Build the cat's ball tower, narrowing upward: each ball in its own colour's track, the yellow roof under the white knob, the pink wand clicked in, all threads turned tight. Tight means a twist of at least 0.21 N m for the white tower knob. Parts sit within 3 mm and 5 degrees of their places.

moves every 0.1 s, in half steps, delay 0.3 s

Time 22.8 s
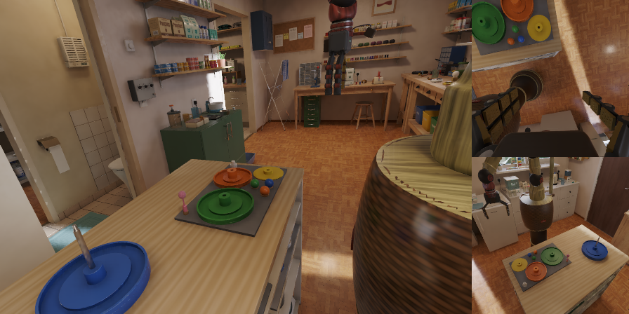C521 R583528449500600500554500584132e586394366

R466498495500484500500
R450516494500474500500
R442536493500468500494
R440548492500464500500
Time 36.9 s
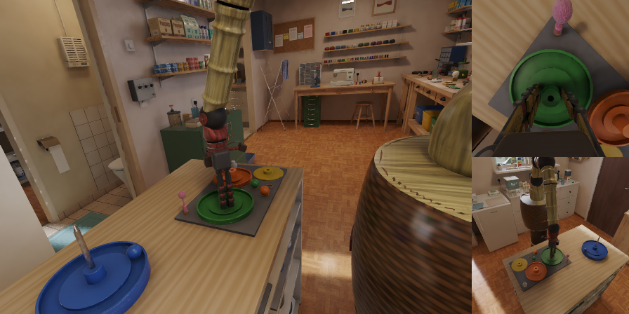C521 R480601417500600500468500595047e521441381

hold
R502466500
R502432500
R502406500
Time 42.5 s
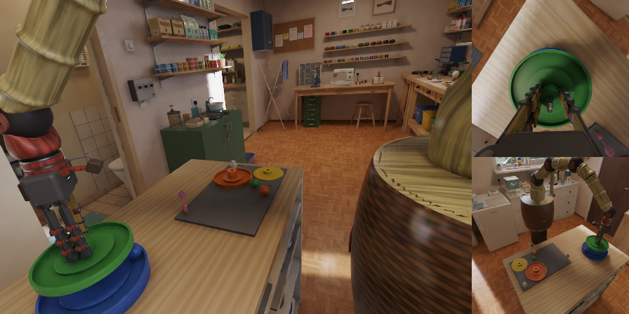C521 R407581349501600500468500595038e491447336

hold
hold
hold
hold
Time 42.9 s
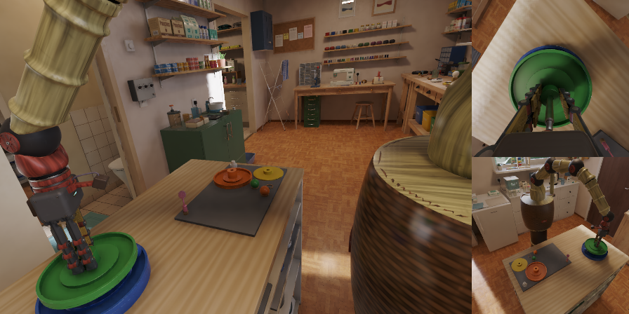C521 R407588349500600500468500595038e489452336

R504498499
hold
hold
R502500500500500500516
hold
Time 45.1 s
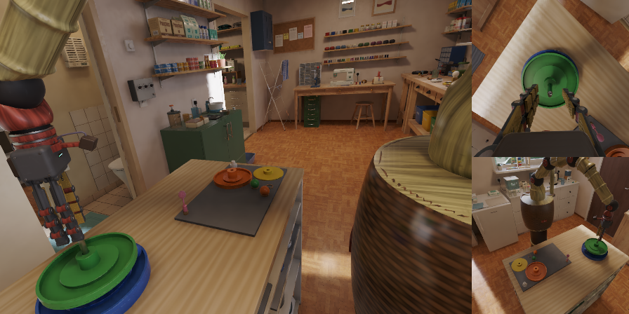C521 R408564349499600500468500595054e496436336

R583500577498518500500
R583508575500516498500
R582512573502516498500
R582516573500518498500
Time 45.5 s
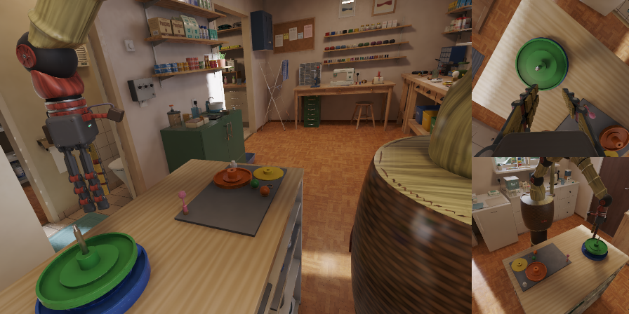C521 R421556362499600500477500597054e506425342

R581516575500518498497
R581520575500516498500
R579520575502516500496
R582524573502516498500
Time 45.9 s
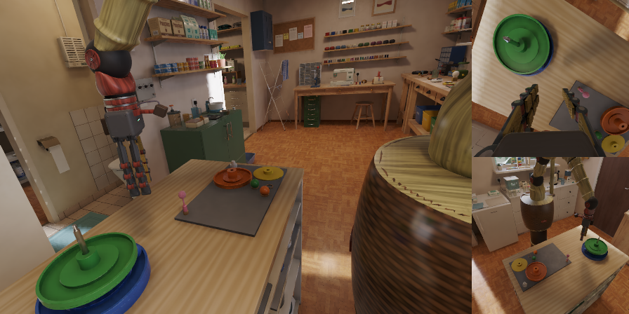C521 R438559379499600500490500599054e514421350

R580522573502516498500
R577524574500516500500
R580526573500516500500
R579528575502516498500
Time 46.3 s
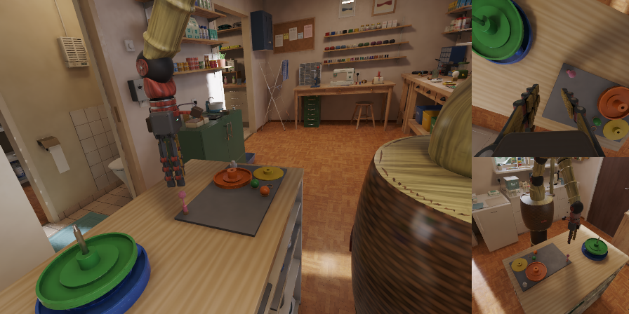C521 R456565395500600500502500600050e521420359

R580528573502516498500
R578530570500518500500
R578532570500518500500
R578532572502516498500
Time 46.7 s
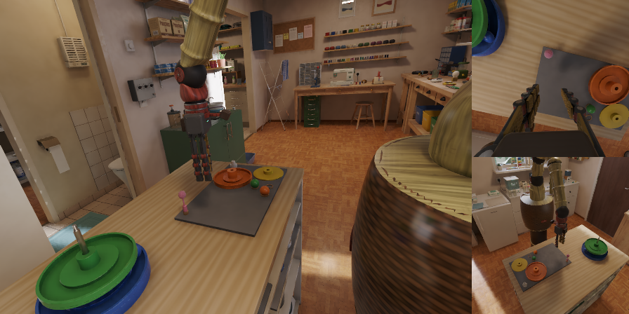C521 R472571411500600500514500599050e527422369

R576534572502516498500
R574538569502516500500
R571538565502514500500
R561538553502510498500
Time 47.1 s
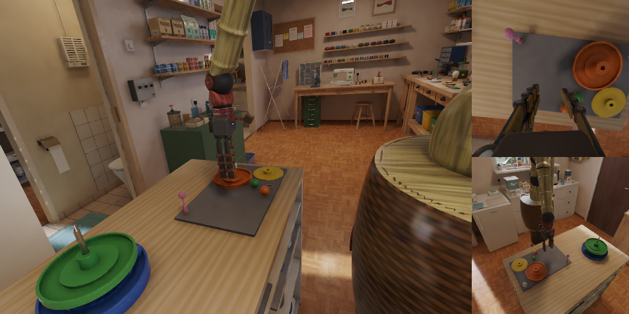C521 R489578427500600499527501596050e533426380

R547534542502508498500
R528530524
R512522511
hold
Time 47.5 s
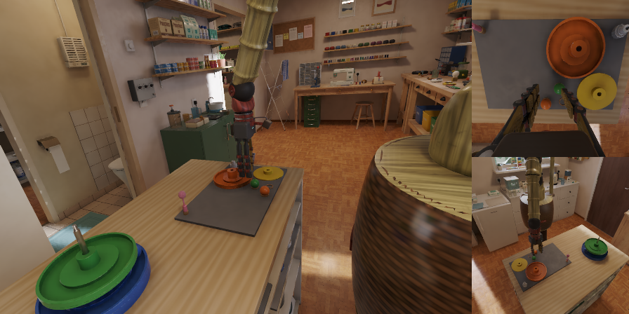C521 R504587441499600499537501593050e540433391

R501500496
hold
hold
hold
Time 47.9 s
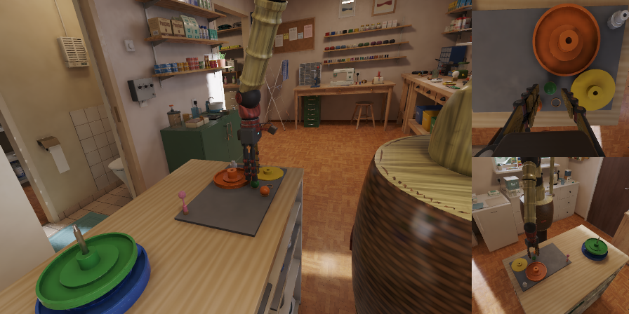C521 R508593445500600500539501592050e541437395

hold
R500496498
R499494496
hold
R499496496
hold
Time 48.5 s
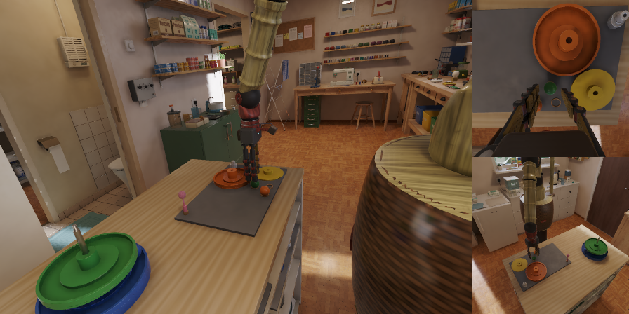C521 R508593445500600500539500592050e541437395

hold
hold
R500514498
R500532498
R500534498
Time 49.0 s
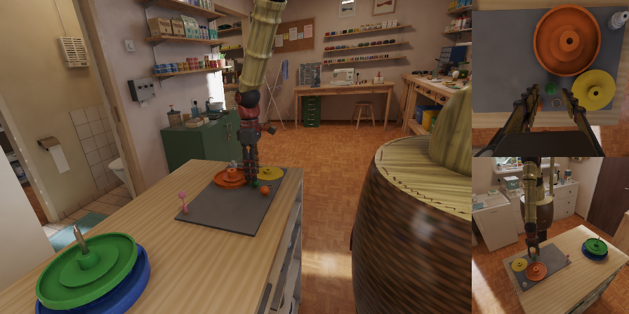C521 R507593445500600500539500592050e540437395

R498524500502500500474
R501516496
R503510496
R500504498
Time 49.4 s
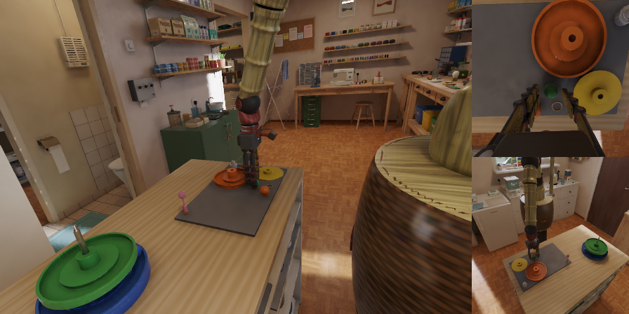C521 R507599445500600500539500592050e539441397

hold
hold
hold
hold
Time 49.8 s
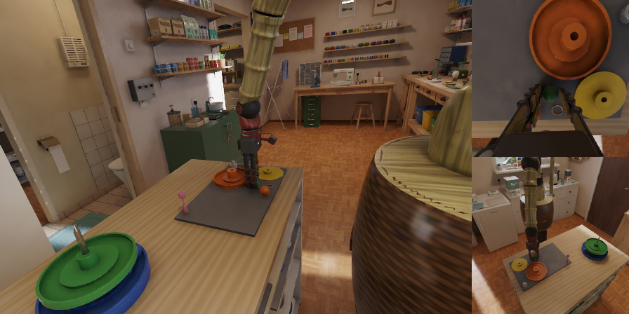C521 R507602445500600500539500592037e538444398

Re493504513
hold
hold
R494470489
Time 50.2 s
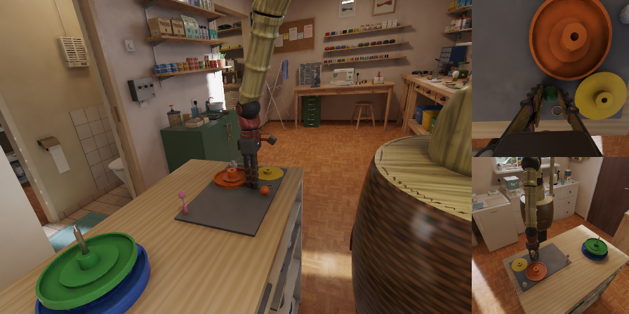C521 R507602445500600500539500592032e538444398

R484442477
R464434456
R447446435
R437458427
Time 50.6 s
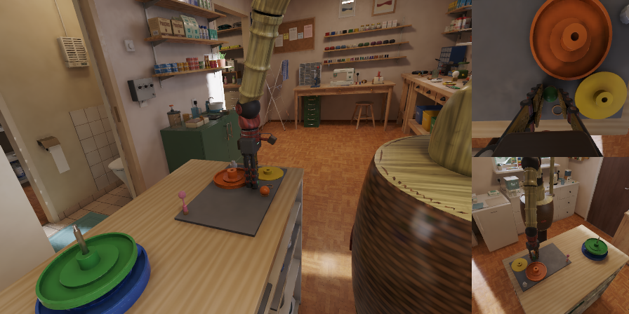C521 R507600445500600500539500592032e538442397

R433464424
R436472422
R435474424
R434478422
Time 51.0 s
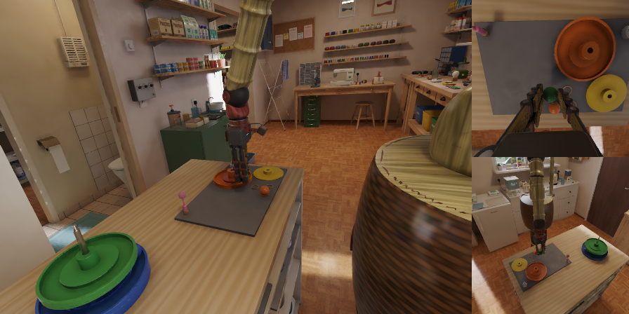C521 R496588433500600501539499592032e534432387

R434478422
R434482422
R432482422
R431484423
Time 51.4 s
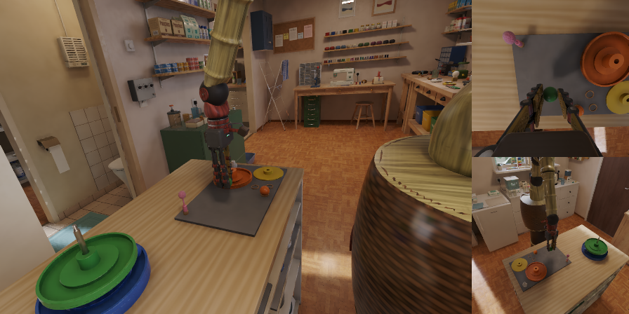C521 R481583416500600501539499592032e527428375

R433484424
R433488424
R433488424
R433490424
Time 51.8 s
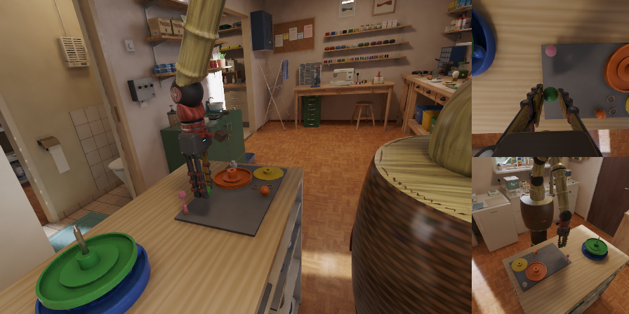C521 R466580399501600501539499592032e519426365

R436490422
R433490424
R433492424
R435496424
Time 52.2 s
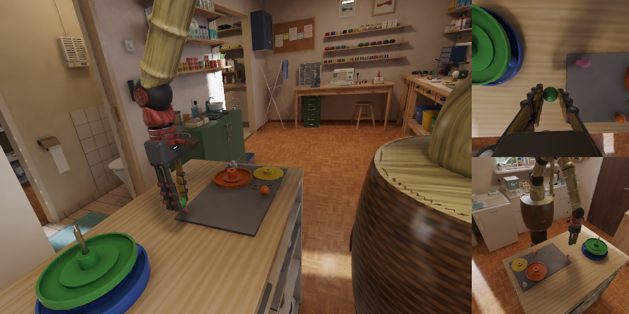C521 R451578382501600501539499592032e512427354

R439496427
R447496439
R459500451
R476504469
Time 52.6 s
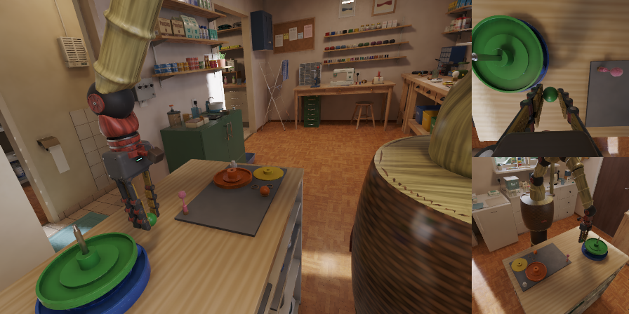C521 R436577365501600501539499592032e505431345

R489508486
R497504495
hold
hold
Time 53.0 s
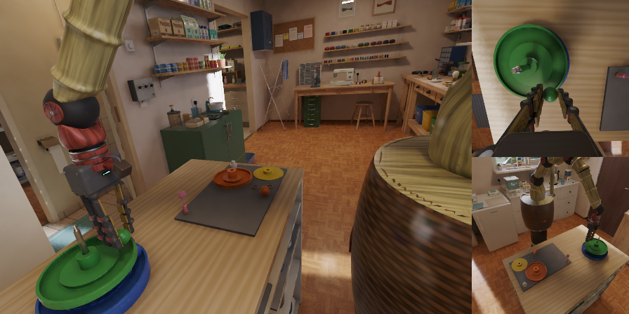C521 R426578354501600501539499592032e500435339

hold
hold
R504496503
R506496503
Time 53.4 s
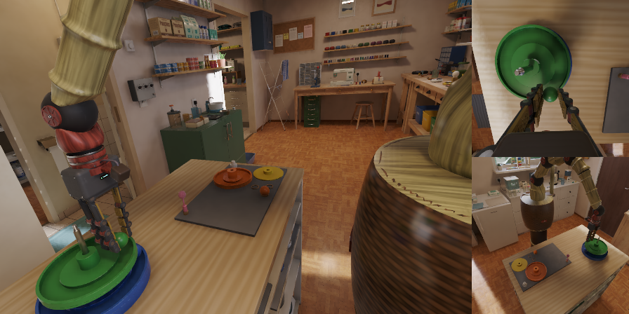C521 R426579353500600500539500592032e499435338

hold
hold
hold
R502514500
R502528500
